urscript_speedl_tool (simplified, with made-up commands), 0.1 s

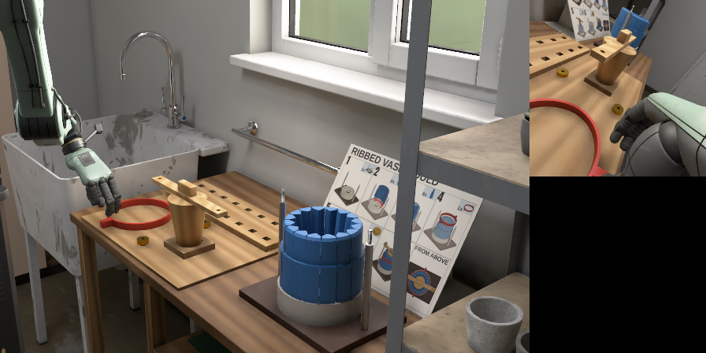R -430 738 1731, 12 99 9, 64 0 -77, 44, tips 20 24 148, 30 88 150, 8 88 150, -13 48 80. Camera 814, 0 35 94, 100 0 0

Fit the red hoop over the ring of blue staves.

speedl(in_tool([-0.003, -0.027, 0.027, -0.03, 0.00, 0.03]), a=5)
rq_move(157)
set_thumb([0.000, 0.000, 0.000])
set_index([0.000, 0.000, 0.000])
set_middle([0.000, 0.000, 0.000])
set_ring([0.000, 0.000, 0.000])
